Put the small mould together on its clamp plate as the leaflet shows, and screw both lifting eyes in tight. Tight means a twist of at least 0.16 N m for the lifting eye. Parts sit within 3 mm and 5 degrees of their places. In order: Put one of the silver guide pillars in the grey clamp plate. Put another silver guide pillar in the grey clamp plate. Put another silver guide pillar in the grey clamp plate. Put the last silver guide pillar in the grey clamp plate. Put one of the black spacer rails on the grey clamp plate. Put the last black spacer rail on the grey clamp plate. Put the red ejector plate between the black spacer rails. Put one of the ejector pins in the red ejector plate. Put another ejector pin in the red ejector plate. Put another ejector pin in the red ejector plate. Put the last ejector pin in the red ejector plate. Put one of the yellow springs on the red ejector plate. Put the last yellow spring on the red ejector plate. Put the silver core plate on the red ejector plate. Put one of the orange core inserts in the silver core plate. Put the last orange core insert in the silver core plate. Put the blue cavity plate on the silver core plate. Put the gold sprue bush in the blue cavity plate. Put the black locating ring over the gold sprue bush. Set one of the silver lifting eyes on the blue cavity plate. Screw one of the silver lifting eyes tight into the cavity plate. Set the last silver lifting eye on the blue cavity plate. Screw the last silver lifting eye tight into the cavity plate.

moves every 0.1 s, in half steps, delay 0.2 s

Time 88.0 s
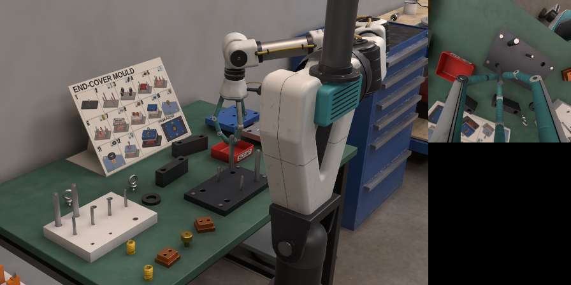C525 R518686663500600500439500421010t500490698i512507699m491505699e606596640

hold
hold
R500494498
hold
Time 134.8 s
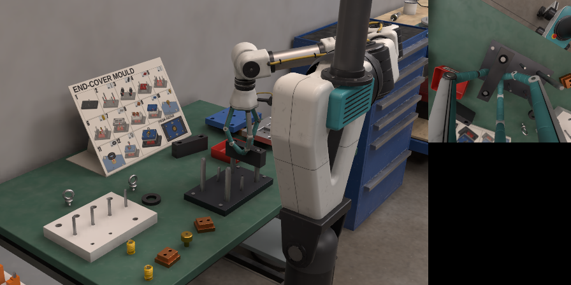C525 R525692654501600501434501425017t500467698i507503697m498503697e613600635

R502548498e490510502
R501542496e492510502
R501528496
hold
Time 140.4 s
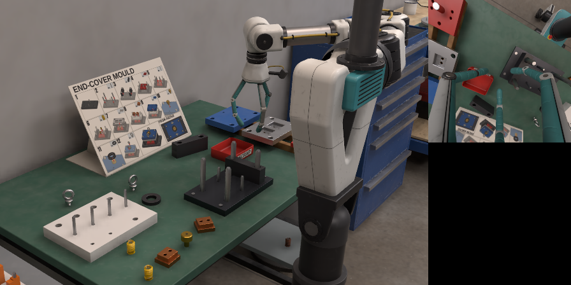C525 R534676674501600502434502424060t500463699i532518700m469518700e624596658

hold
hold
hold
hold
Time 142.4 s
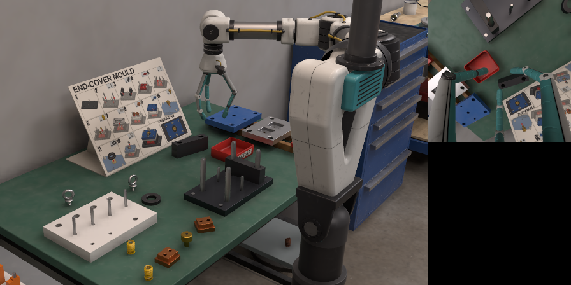C525 R501677697501600499404502528062t500462699i532518700m468519700e588601664

R418526545502580502500
R439560532504562501500
R463588518504542501500
R485598507e461542480
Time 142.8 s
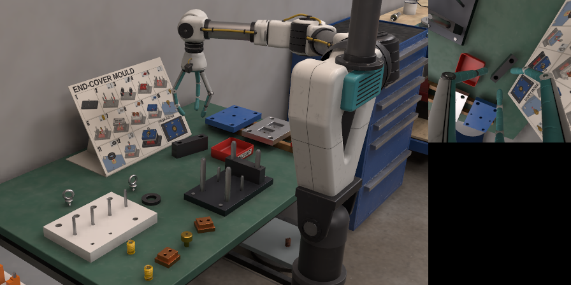C525 R484682706501600499431501572062t500462699i532518700m468519700e564604660

R498588500502510502500
R502556498
R501528496
hold
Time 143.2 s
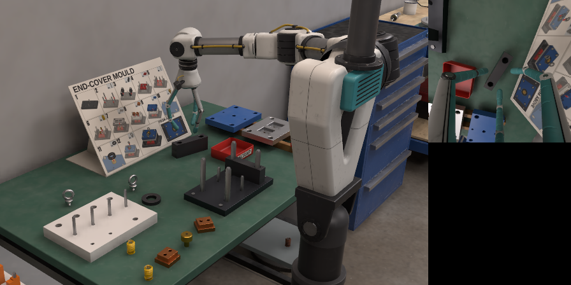C525 R483697708501600500438501578062t500462699i532518700m468519700e559610657

hold
hold
hold
hold
hold
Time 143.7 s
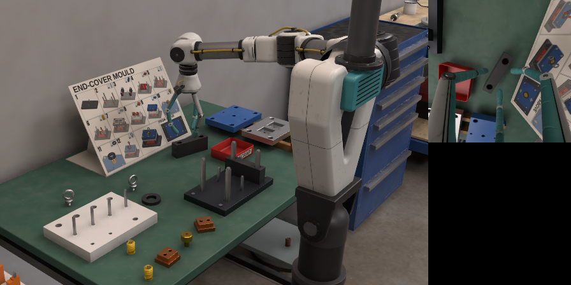C525 R482698708500600500438500578062t500462699i532518700m468519700e559611657

R503496495
hold
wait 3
R501518504
R503538512
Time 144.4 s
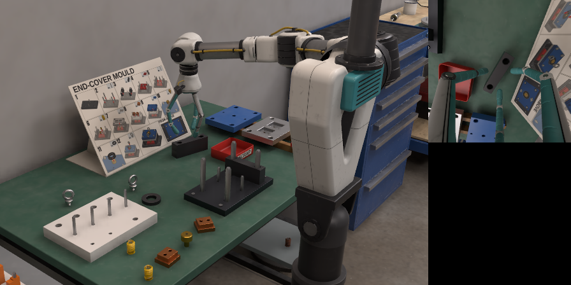C525 R483698708500600500438500578062t500462699i532518700m468519700e559611657

R502558510
R501558506
R502542498
R503520497502502502500
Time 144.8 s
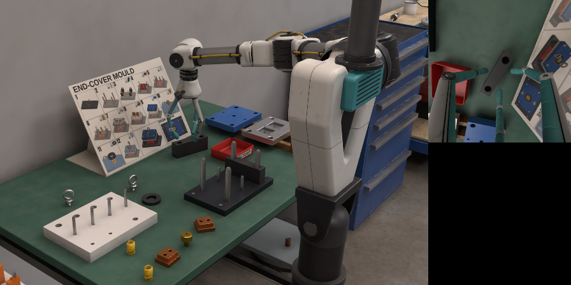C525 R483706710500600499438501578062t500462699i532518700m468519700e555614655

hold
Rt500502500i497498500m502498500
R501496496500500500500t500505500i495497500m504497500
Ri495497500m504497500
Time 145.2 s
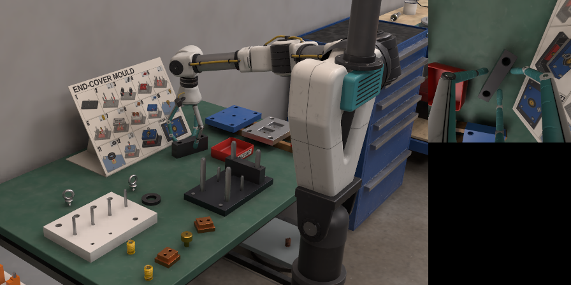C525 R483709710500600500439500579060t500463699i531518700m468519700e555616654

Rt500505500i495497500m505498500
R501496496t500505500i495497500m505498500
Rt500505500i495497500m505497500
Rt500499500i495497500m505497500
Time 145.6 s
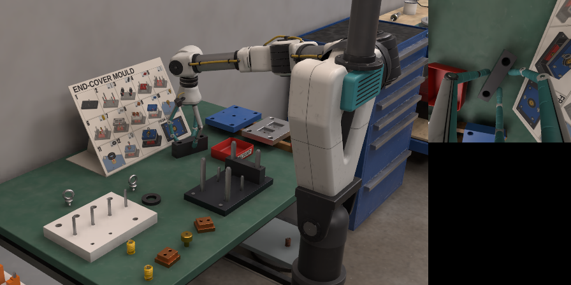C525 R483709710500600500438500579046t500469699i524514700m474515700e555616654

Rt500499500i495497500m505497500
Ri495497500m505497500
Ri495497500m505497500
Ri495497500m505497500
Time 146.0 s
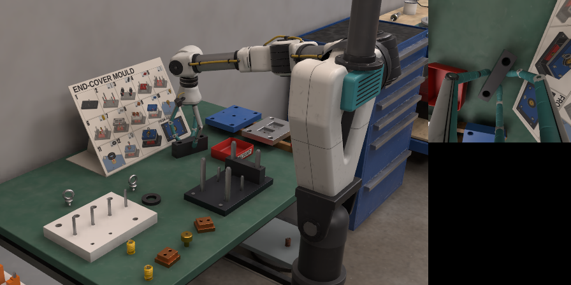C525 R483709710500600500438500579037t500469700i518510700m481511700e555616654

Ri495497500m505497500
Ri494496499m500499500
Ri494496499
Ri494495499
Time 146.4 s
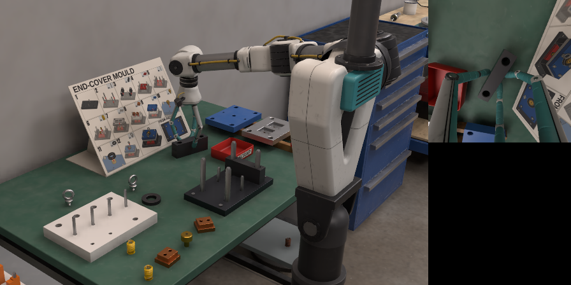C525 R483709710500600500438500579031t500468700i513509700m485509700e555616654

Ri495495499
Ri495495499
Ri495495499
Rt500507498i492493496m508496497
Rt500520494i478484488m524486490
Rt500532489i465476478m536479481
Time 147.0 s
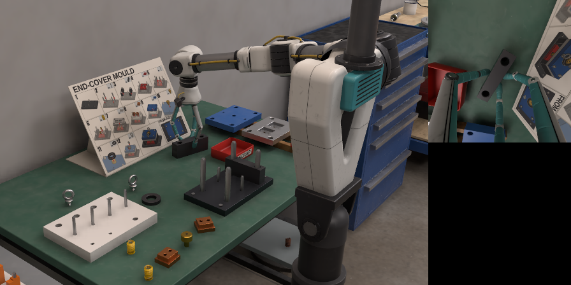C525 R483709710500600500438500579029t500468700i509508701m484509700e555616654

Rt500537487i467473478m531478482
Rm526478484
Rt500534489i470472479m526477484
Ri470471479m526476484
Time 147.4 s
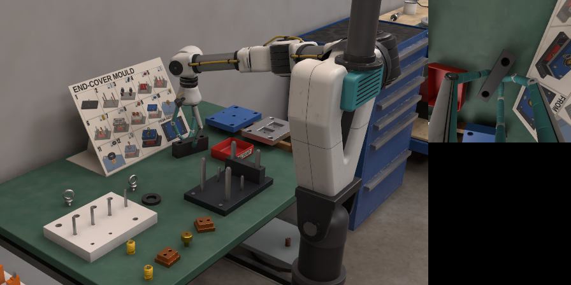C525 R483709710500600500438500579018t500471698i502507698m494507696e555616654

hold
Ri472470479m525476484
hold
R501492496
Rt500535488i473470480m524476485
hold
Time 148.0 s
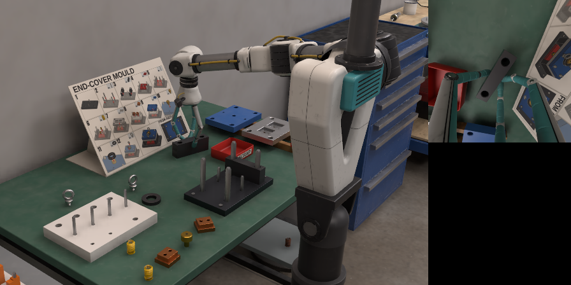C525 R483709710500600500438500579017t500470698i501506697m494506696e555616654

Ri475469480m523476485
hold
hold
R503482495i477469481m522477486
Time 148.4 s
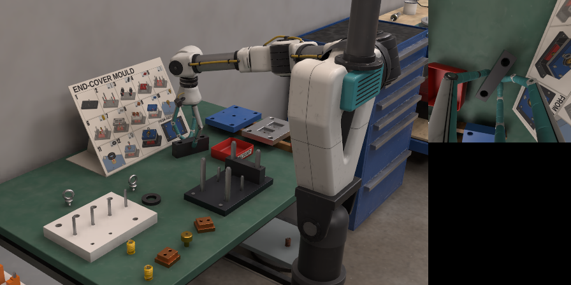C525 R483709710500600500438500579017t500469698i501505697m493505696e555616654

R503468495
R501446496
R501424494i478468482m521477487
R501394496e514452515
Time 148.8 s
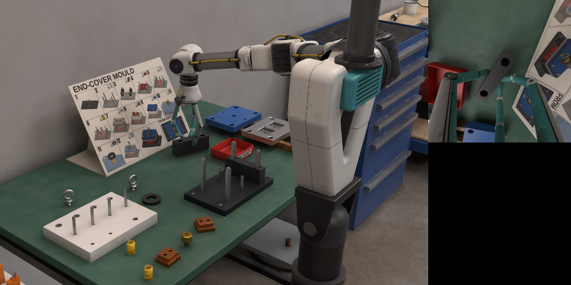C525 R483707710500600500438500579017t500469698i501505697m493505696e556615654

R503370493e514440519
R504360491500496500500i480468481m520477487e516440517
R505366485500490500500e516444515
R508392470500478498500i481467482m519477488
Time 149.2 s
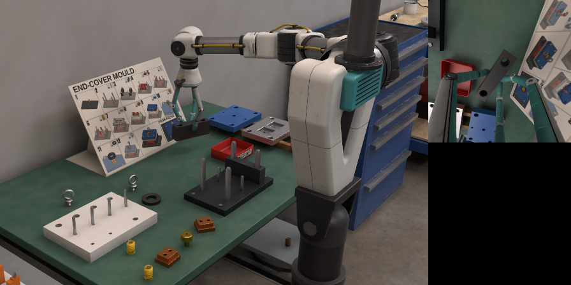C525 R483688710500600500438499578017t500468698i500505697m493504697e561606658

R512420450500466498500
R517452435498458498500
R520472424498454500500t500538487i483467482m517478488
R521486418498452500500
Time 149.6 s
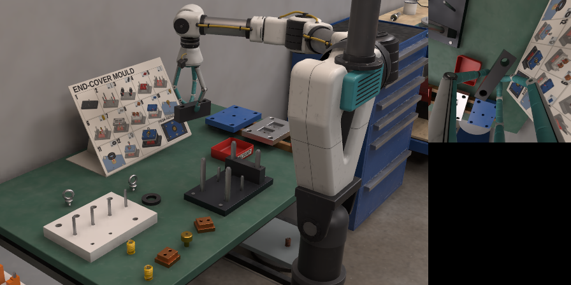C525 R484674705500600501428500570017t500468698i501504697m493504697e565601660

R523492415500452500500
R521494416500452498500i483467483m516477489
R521494416500452498500e540496506
R521496416498452498500
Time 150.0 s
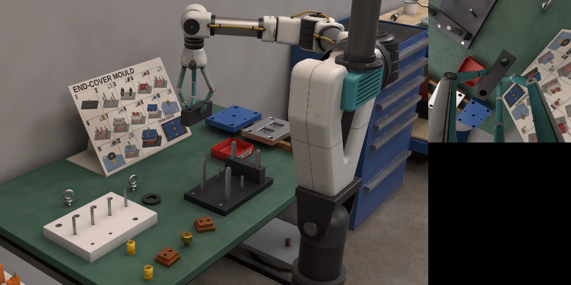C525 R488672691499600501411499545017t500467698i501504697m493503697e577601663

R521494418498454498500
R521494418498454498500i484468484m516476489
R521494418500452498500
R521494416500452500500
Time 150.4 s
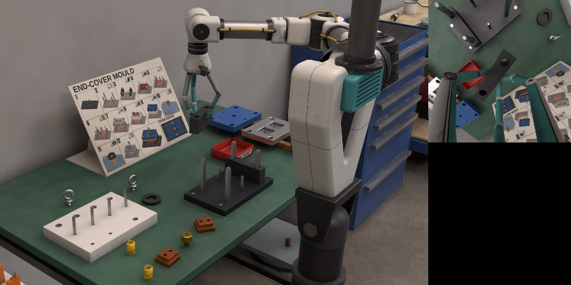C525 R491673677500600500402500519017t500467698i500504697m492503697e582600664

R521494416500452500500i485469484m515475488
R521494416498452500500
R521496418498452498500
R521494418500452498500
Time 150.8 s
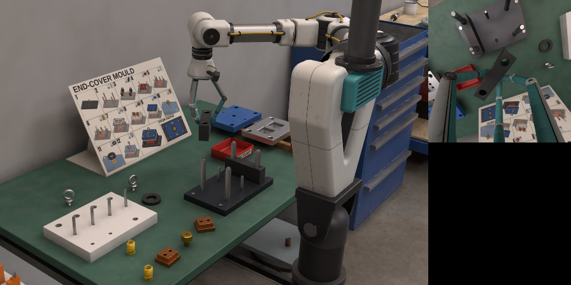C525 R494673664499600501400499491017t500467698i500503697m492503697e587601664

R521494418500454498500
R521494416500452500500e510494500
R521494418500452500500
R521494418500452500500
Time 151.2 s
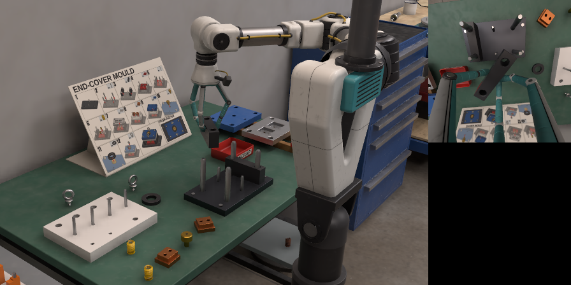C525 R498673651500600500406500465017t500467698i500503697m492503697e589601664

R521496418500454498500
R521496418500454498500
R519496418500452498500
R519500420500452500500i485470485
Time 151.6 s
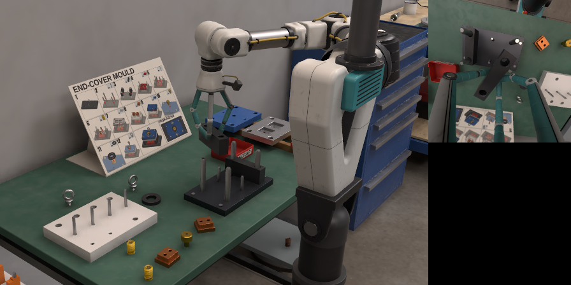C525 R501673638500600500419500441017t500467698i500503697m492503697e589601664

R517504429500454500500
R514504450498468498500
R506502472
R501498487500494498500
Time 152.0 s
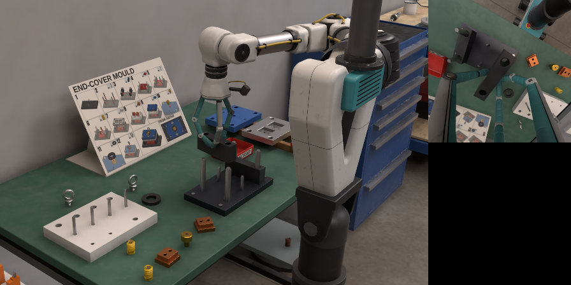C525 R504674626499600500437500422017t500467698i500503697m492503697e588602664

R501496494
hold
hold
hold
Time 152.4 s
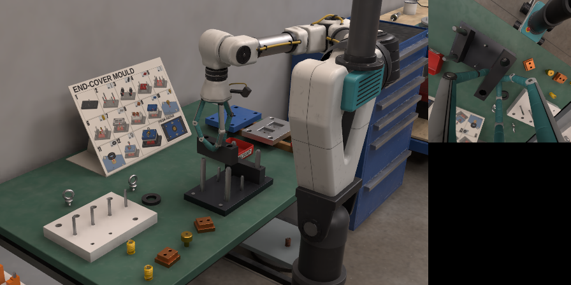C525 R504674625500600500439500421017t500467698i500503697m492503697e587602664

hold
R500498498
Rt500540486i486470485
R500498498
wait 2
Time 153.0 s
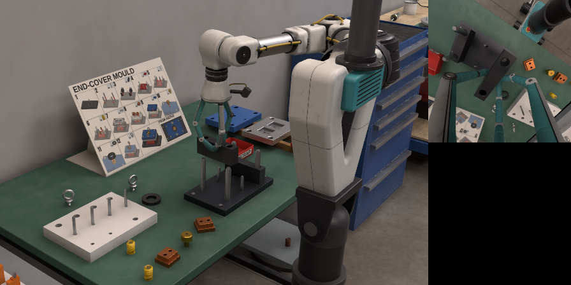C525 R504674625500600499439500421017t500467698i500503697m492503697e587603664

R498498490503490503500
R497502484503482505500
R499502484
R500500490502490502500
hold
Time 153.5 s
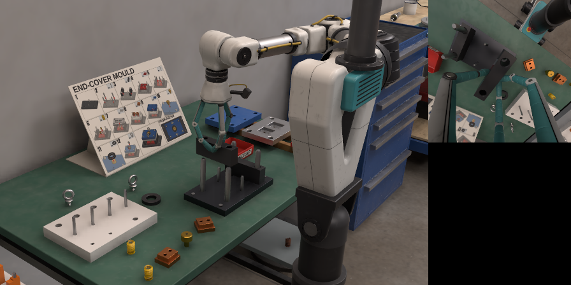C525 R504675624498600500444499417017t500467698i500503697m492503697e587603663

Ri487470486
hold
hold
R499496496
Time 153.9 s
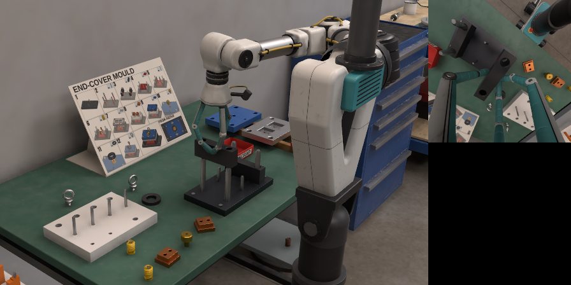C525 R504676624498600501446500416017t500467698i500503697m492503697e587603663

R499502496
R499506496
R502508498
R502510498
R502510498
R501510496
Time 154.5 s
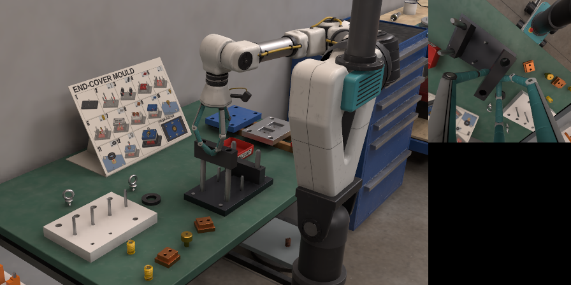C525 R504677624498600501446500416017t500467698i500503697m492503697e587604663

R499508496
R499506496
hold
hold
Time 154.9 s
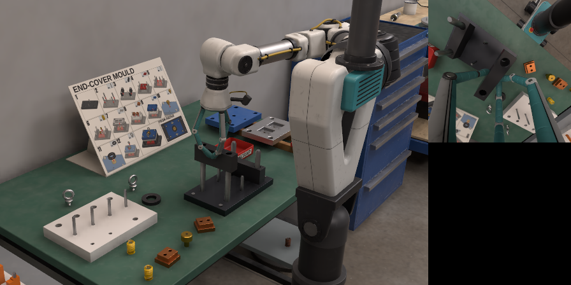C525 R504680624498600501446500416017t500467698i500503697m492503697e587606663

hold
hold
R501514496
R502530498
R502546498e508514498
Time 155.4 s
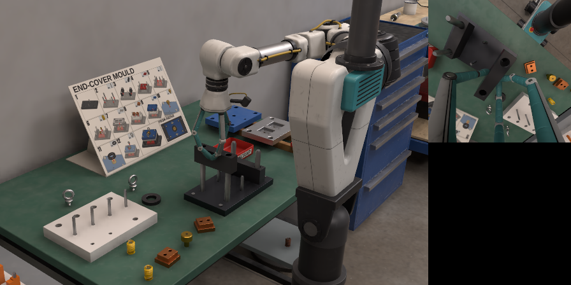C525 R504680624498600501446500416017t500467698i500503697m492503697e587606663

R502550498
R501552496
R501552496
R499552496t500540485i488470487
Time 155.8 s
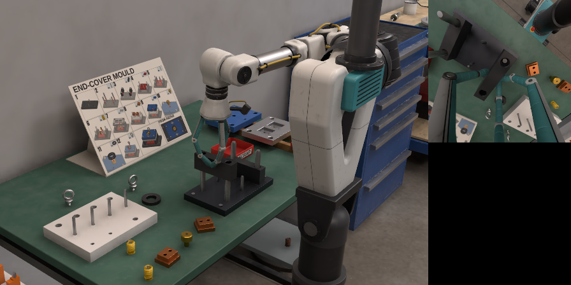C525 R504687624498600501446500416017t500467698i500503697m492503697e587608663

R500552498
R501550496
R502544498
R501528496
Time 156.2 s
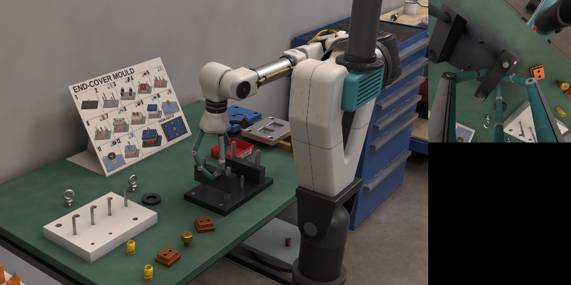C525 R504698624498600501446500416017t500467698i500503697m492503697e587614662

hold
hold
hold
hold
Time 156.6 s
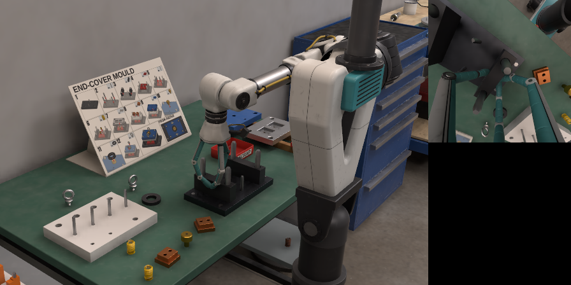C525 R504703624498600501446500416017t500467698i500503697m492503697e587616661

R500498498
R500502498
hold
R502500498
hold
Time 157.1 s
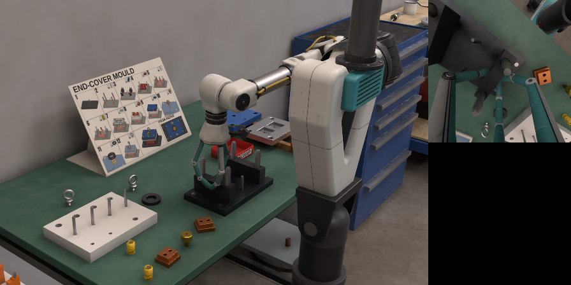C525 R504704624498600501446500416017t500467698i501503697m492503697e587616661

hold
R500500498t500521495i491489495m509489495
Rt500499500i500500501m501500500
Ri501500500m499500500
Rt500499500i502500500m498500500
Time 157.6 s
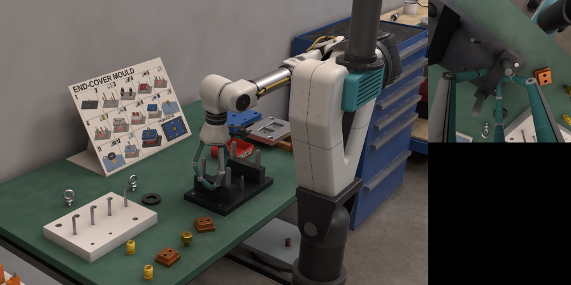C525 R504704624498600501446500416019t500466698i501504698m492504697e587616661

Rt500499500i502500499m498500500
Rt500498500i502501500m498501500
Rt500491501i514506501m487508501
Rt500487501i526511501m480512502
Rt500492501i524511501m483511502
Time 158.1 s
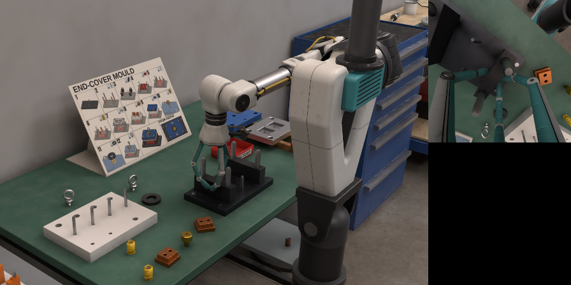C525 R504704624498600501446500416025t500462698i504506698m489505697e587616661

Rt500499501i515507501m491506501
Rt500503500
Rt500504500i502501500
Rt500504500m499501500
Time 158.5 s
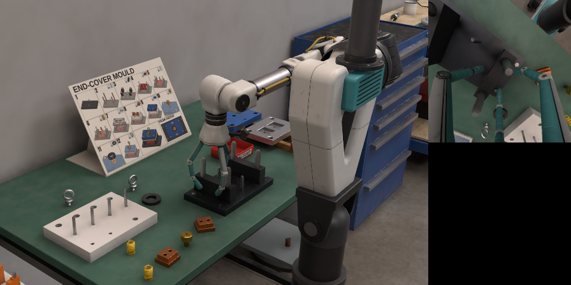C525 R504704624498600501446500416065t500453699i530518700m470517700e587616661

Rt500504500
Rt500504500
Rt500504500
R502494498t500502500i498499500m503499500
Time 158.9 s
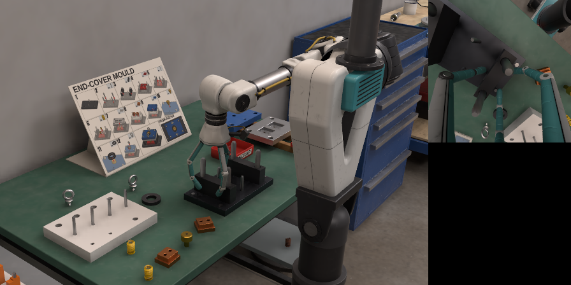C525 R504704624498600501446500416063t500458699i531518699m469518700e587616661

R502470498t500506500i496498500m504497500
R502440498t500511500m504497500
R500404498t500505500i496497500m504497500
R504382499i496498499m504498499
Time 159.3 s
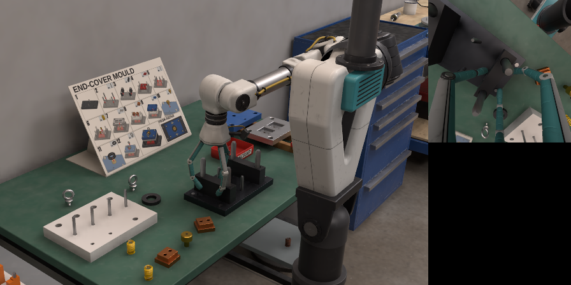C525 R504702624498600501446500416055t500464699i529517699m472516700e587615661

R523384520t500507498i488493497m512494497e537438512
R549404545500502498500t500509498i488493497m512494497e572440509
R573438570t500502500i502501501m498501501e603450502
R589468587t500497502e625460493
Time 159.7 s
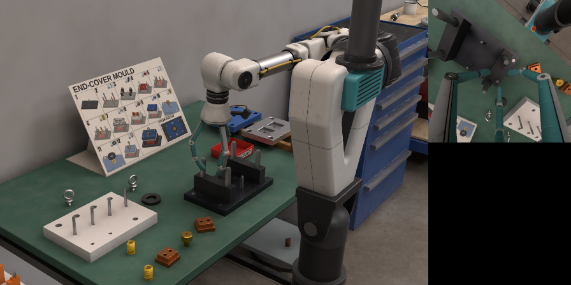C525 R505685626498600501446500416035t500473698i520511698m481511698e592606663

R596488594500502500500
R599494597500504500500
R599496597
R599496599
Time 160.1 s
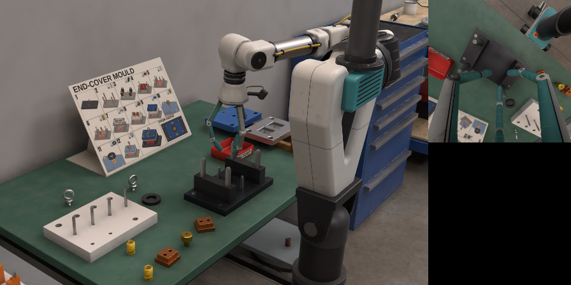C525 R520679640498600501445499416043t500472700i524514699m476514699e612600661

R599498599500502498500
R599498599
R599498599502502498500
R599498597502502498500
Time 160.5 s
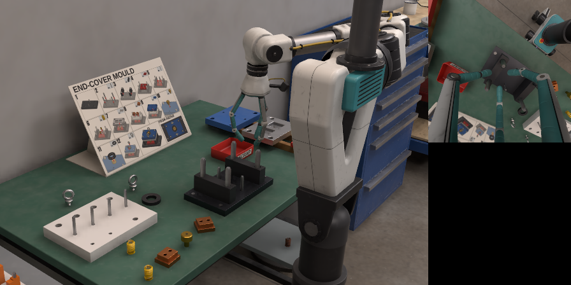C525 R536679657498600500444499417043t500472700i524514699m476514699e630596656

R599496597502504498500
R599496599
R599496599
R599496599502502500500
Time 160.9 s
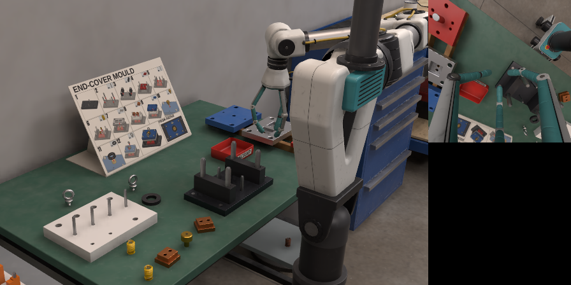C525 R550679672499600500443499418043t500472700i524514699m476514699e640593651

R599496597
R599498597502504500500
R599498597
R597504596
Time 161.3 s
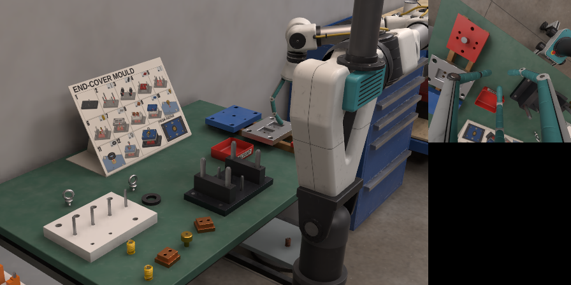C525 R569679691499600500442499419043t500472700i524514699m476514699e649590645

R586528584500502500500
R570556569
R546578541502502498500
R523578520
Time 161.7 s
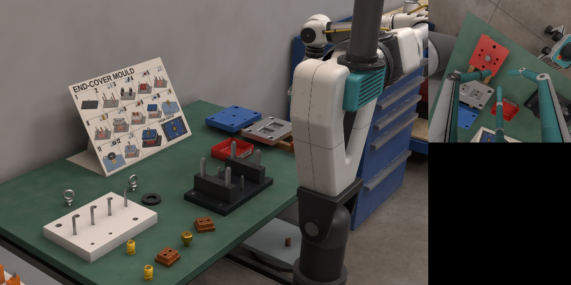C525 R584682707499600500440499420043t500472700i524514699m476514699e650590644

R507556503
R502526498
hold
hold
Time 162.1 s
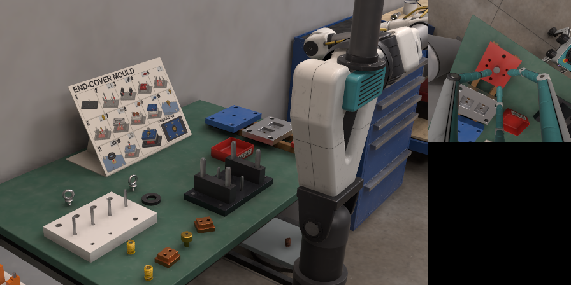C525 R588694711500600500440500420043t500472700i524514699m476514699e647591646

hold
R509516502
R516534509500502500500
R516552509
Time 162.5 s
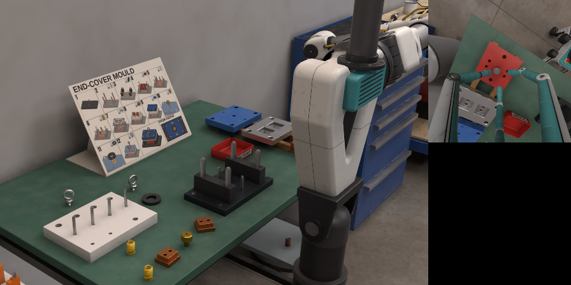C525 R588695712500600501440500420043t500472700i524514699m476514699e647591646

R509554504
R504538499500500500500
R501518496
hold
